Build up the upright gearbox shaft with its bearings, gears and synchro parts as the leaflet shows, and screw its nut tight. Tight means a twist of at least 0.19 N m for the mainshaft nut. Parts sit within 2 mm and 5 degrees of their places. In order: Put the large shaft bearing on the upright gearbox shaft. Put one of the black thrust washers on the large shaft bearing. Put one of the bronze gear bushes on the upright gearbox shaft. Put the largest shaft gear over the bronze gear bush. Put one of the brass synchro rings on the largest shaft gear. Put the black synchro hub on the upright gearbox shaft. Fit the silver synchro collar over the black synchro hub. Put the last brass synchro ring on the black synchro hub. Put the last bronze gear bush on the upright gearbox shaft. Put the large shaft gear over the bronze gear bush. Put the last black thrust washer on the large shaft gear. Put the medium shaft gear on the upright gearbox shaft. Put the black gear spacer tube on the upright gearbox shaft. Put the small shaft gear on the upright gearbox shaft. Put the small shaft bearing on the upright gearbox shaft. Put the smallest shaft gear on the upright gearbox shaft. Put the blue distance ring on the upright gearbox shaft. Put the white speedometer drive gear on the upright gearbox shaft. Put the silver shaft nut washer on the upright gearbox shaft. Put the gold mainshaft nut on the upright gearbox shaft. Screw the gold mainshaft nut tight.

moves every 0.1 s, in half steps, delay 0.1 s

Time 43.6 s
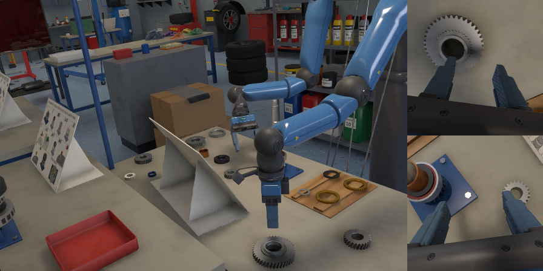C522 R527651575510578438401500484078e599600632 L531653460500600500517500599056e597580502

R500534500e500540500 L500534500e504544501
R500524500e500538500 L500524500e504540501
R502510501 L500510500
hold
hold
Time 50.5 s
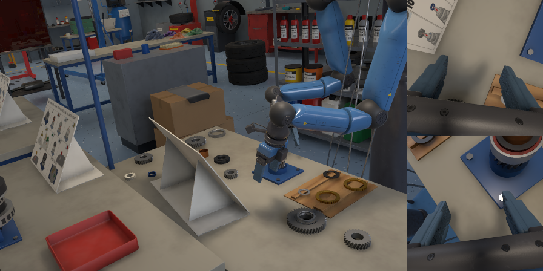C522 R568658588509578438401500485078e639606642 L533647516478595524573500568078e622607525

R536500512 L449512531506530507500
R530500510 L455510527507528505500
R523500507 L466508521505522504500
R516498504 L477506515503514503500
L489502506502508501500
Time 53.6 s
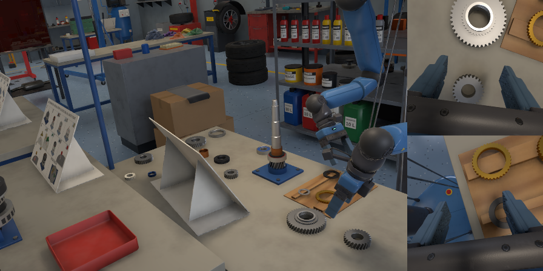C522 R610658547528578444411500454078e662602619 L576650465472592528570500571078e660601492

R449490454509494506500 L487504501503510503500
R435488446510494506500 L484508502505512504500
R426484443510494506500 L481512503505512504500
R423482444509494506500 L483514504503510503500
R423482444509494506500 L485514505501510503500
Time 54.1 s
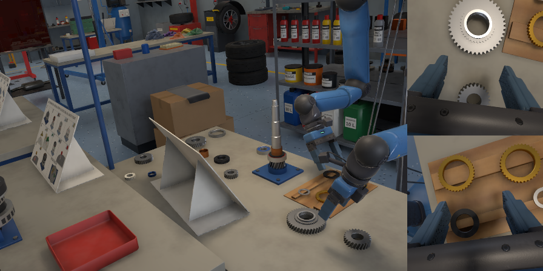C522 R592654533527584453414500449078e643609610 L572653466472590534577500563078e656599489

R423482444507496505500 L487520506501508503500
R422484443507496505500 L489522506502506501500
R422488441507496505500 L490524509
R423494439505498504500 L491522507
R426500438503496503500 L493516506499500502500
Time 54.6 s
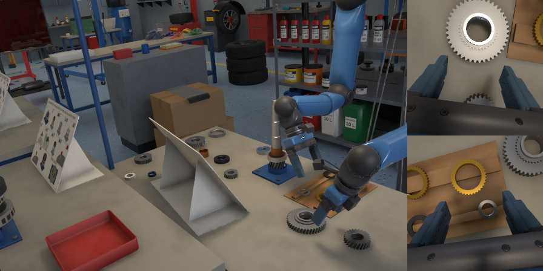C522 R571651517526588461416500446078e619609592 L569659468474589537581499559078e652596488

R428508437
R433516435499496502500 L501502503
R443526437499496502500
R454532443500496500500
R471532458
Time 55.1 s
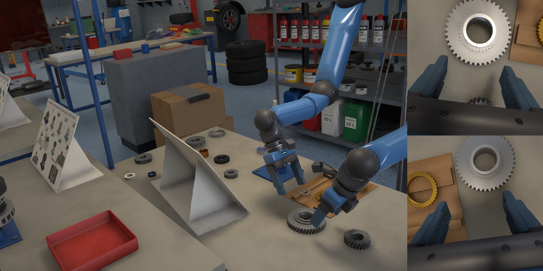C522 R552655499527589463419500442078e599601574 L568660469473589537581500559078e652596488

R489528474499500502500
R500516489
R501504498499500502500
hold
hold
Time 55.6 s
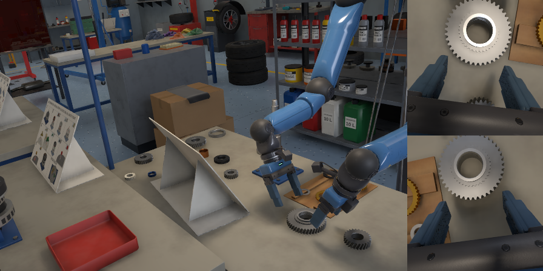C522 R549660494527589463419500441078e593596568 L568660469473589537581500559078e652596488

R501518498 L499518497
R501538498 L499536497
R503542499 L501540498
R503534499 L500536500
R501524498 L499526504
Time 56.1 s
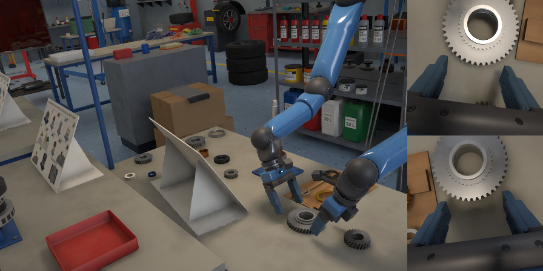C522 R550668494527589463419500441078e592595567 L568668468473589537581500559078e650595487

R503516497 L498514506
R507508492 L494506509
R510502487 L491502512
R510498487 L490500513
R511498487 L490500515
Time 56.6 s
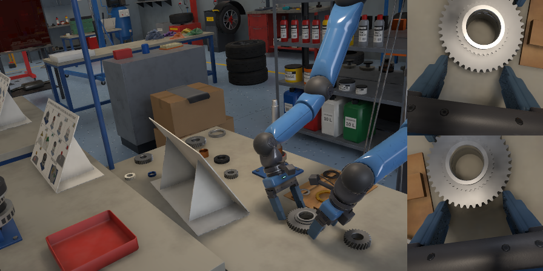C522 R551671492527589463419500441079e591594565 L567671470473589536581500559078e648594487

R514498482 L486500520
R518498477 L482498523
R518500477 L482498523
hold
hold
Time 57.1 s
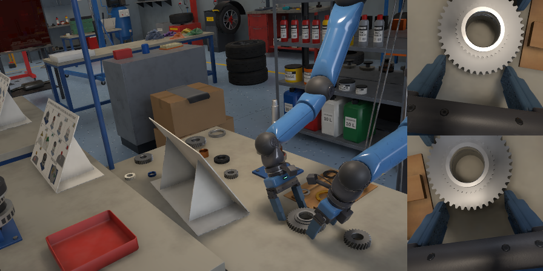C522 R551671492525590465419500442083e592594564 L566671471475590534581500559083e648594488

R517482479495500496495 L483482521
R515462478 L483462521
R512440475 L479438520
R512426475 L479426520
R510418474491498496500 L476420516
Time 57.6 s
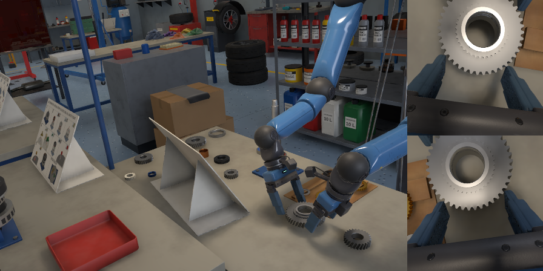C522 R550663491525591466419501442084e593595565 L565663470476591534580500559083e649595489

R507418471 L473420515
R502422468 L470420512
R500422468 L468422511
R500422468 L468422511
R502420468 L468420511
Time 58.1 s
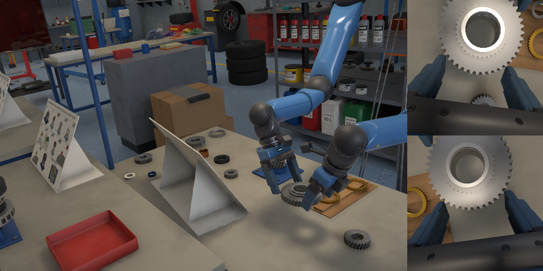C522 R547643489525591466419500442084e591593564 L562643468475591534580500560084e647593487

R501420470 L470420512
R503422471 L470420512
R504422469 L470422512
R504426469 L470426512
R505438472 L473438513
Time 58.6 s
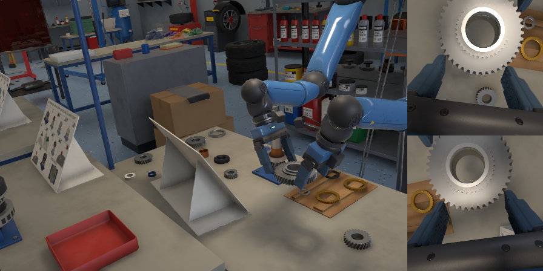C522 R542624486525591466418500442084e586588560 L557624465475591534580500559084e641588484

R510454476 L478454517
R515472478 L483472521
L487484523
hold
hold
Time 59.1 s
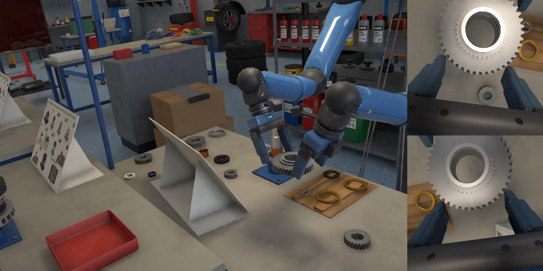C522 R541617485525591466419500442084e583584557 L556617464475591534580500560084e638584482

R518490481
R518484481e503492497 L487484523e497490503
R518470481e503478497 L487470523e497478503
R520456482e503466497 L487454523e497464503
R520446482e501458496 L489444523e497458503
R520440482e502456494 L489438523e495454502
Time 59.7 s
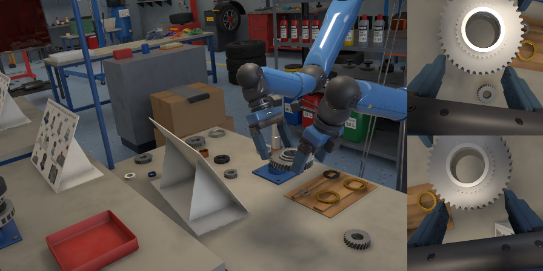C522 R540613484525591466418500442084e583580557 L555613464475591534580499560084e638580482

R520442482e502456494 L487442523e495456502
R518446481e501458496 L487446523e497456503
R518452481e503458497 L487450523e497458503
R518452481e503458497 L487450523e497458503
R520452482e503460497 L488452525e499458504
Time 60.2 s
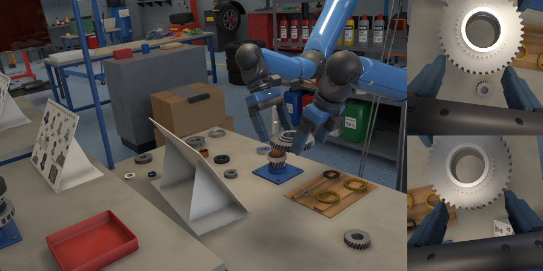C522 R540599484525591466418500442084e583568557 L555599464475591534580500560084e637568482

R519450484e503458497 L488450525e497458503
R520450482e503458497 L489450523e497458503
R520456482e505460498 L489458523e499460504
R520472482e505470498 L489472523e500470504
hold
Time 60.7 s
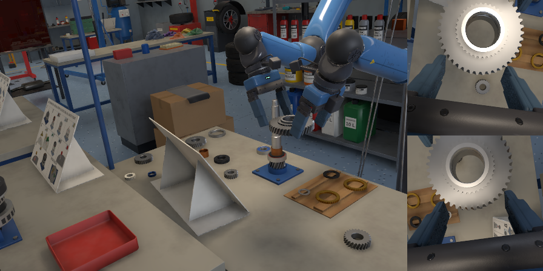C522 R540588484525591466418500442084e583556557 L555588464475591534580500560084e638556482

L487492523
hold
hold
hold
hold
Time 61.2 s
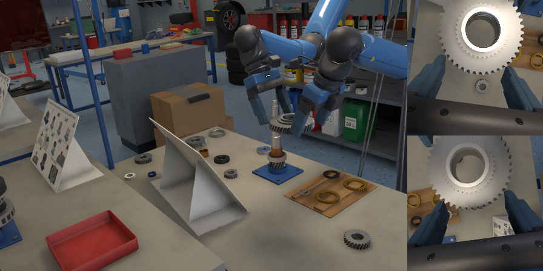C522 R540588484525591466418500442084e583555557 L555588464475591534580499560084e638555482

B497497501
B494491502
B491486504
B488482505
B485477505
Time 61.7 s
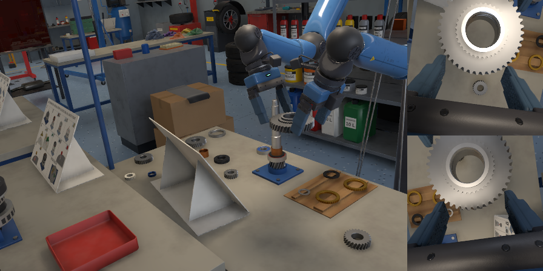C522 R541588488525591466419500441084e583555561 L556588467475591534580499560084e638554486

B482472506
B479469508
B477466509
B476462510
B474459510
